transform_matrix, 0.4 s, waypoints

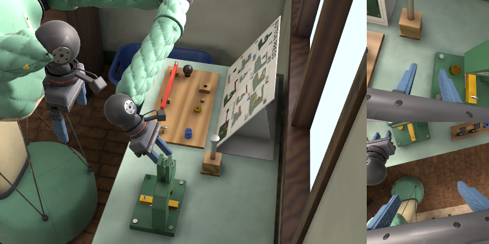R 505 -465 371, 0 0 -100, 0 -100 0, 110. L 684 -303 80, 61 -4 -79, -6 -100 1, 42. Base. Camera 870 -1140 1122, -11 69 -72, 98 19 3
right matrix: 1.000 0.001 -0.002 0.505 0.001 -1.000 0.002 -0.465 -0.002 -0.002 -1.000 0.371; gripper: 0.110
left matrix: 0.792 -0.056 0.607 0.684 -0.038 -0.998 -0.043 -0.303 0.609 0.012 -0.793 0.080; gripper: 0.042
base: 0.000 0.000 0.000

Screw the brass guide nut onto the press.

right matrix: 1.000 0.001 -0.002 0.504 0.001 -1.000 0.001 -0.465 -0.002 -0.001 -1.000 0.371
left matrix: 0.767 -0.119 0.631 0.705 -0.087 -0.993 -0.082 -0.160 0.636 0.008 -0.772 0.083
